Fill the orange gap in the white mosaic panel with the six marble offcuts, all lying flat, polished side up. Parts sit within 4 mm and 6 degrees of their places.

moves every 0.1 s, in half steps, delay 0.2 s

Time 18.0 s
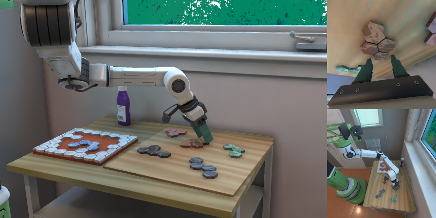C515 R536618573543589517463500593052e429554557

hold
hold
hold
R502498499500500500473
hold
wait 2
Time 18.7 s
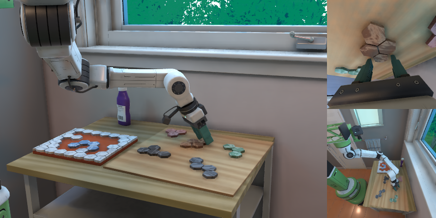C515 R536618573543589517463500593052e429554557

hold
hold
hold
hold
R497486499
R491472501500502500500
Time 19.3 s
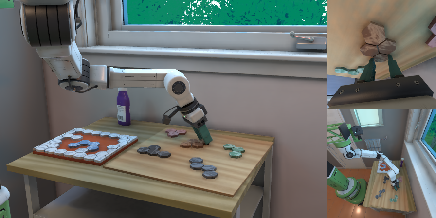C515 R536618573543589517463500593037e429554557

R474464504500504500500
R452464506500506500500e451476504
R427472507500508500500e428476498
R408484510500508500500e413484485
R397492512498510501500e404490475
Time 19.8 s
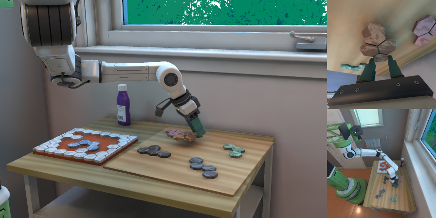C515 R529611574544588516466500594037e423551558

R394496511498512501500e406488469
R394500511501512502500e408486465
R394500511501512502500e411486459
R394498511498510501500e415486454
R394498511498510501500e420484451
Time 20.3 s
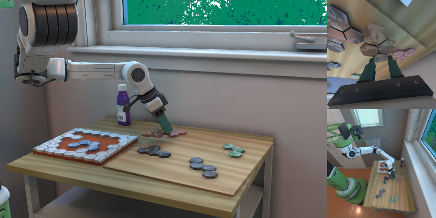C515 R501610577545589512476499597037e397547551

R394502511500512500500e426484449
R394506511500512500500
R399510511500510500500
R408512510501510502500
R425514509499508503500
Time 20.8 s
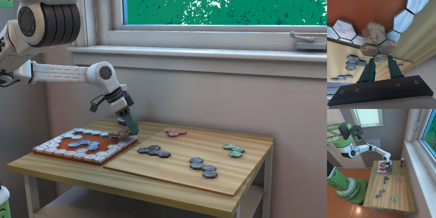C515 R469611580546589506487500599037e373544534

R448514507498506501500
R469512503
R487506501
R496502500
hold
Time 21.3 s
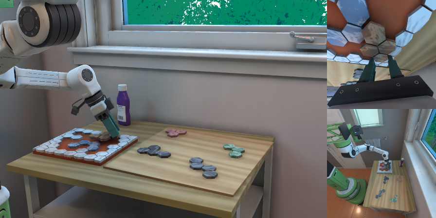C515 R456614582546589504492500600037e368545527

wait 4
R500502500
R501504502502498499500
R501506502501498497500
R500506500501500494500e497506492
R499506498501500494500
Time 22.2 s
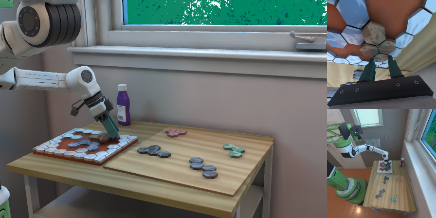C515 R456615582546589504491500600037e368546526

R499504498501500494500
hold
R500500500
hold
hold
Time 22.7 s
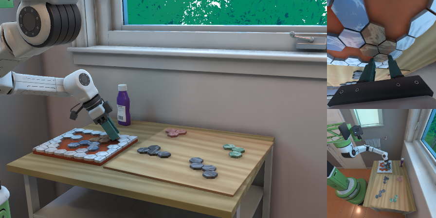C515 R456617582550587505491499600037e368548524

R500500500500500500515
hold
hold
hold
hold
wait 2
